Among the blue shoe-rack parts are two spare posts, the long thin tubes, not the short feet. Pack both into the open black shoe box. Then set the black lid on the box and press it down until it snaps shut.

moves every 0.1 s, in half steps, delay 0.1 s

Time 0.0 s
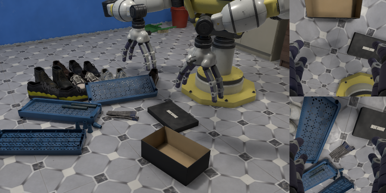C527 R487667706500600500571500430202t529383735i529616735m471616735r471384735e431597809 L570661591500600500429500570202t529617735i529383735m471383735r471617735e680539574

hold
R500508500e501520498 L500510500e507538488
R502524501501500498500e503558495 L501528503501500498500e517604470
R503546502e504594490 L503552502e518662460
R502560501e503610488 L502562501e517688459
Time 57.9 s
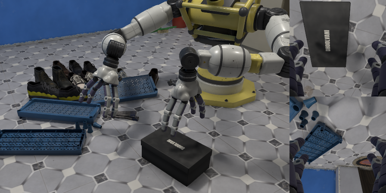C527 R431692596468589468571500430200t529387735i529613734m471612735r471387735e447636739 L548689557500600500571500571202t529617735i529383734m471383735r471616734e666613567

hold
hold
hold
hold
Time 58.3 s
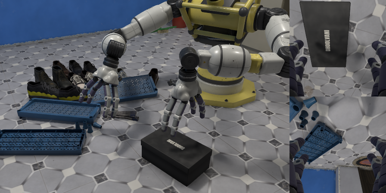C527 R431691596468589468571500430200t529387735i529613734m471612735r471387735e447636739 L548689557500600500571500571202t529617735i529383734m471383735r471616734e666613567

hold
hold
hold
hold
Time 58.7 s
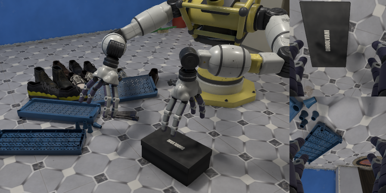C527 R431691596468589468571500430200t529387735i529613734m471612735r471387735e447636739 L548689557500600500571500571202t529617735i529383734m471383735r471616734e666613567

done
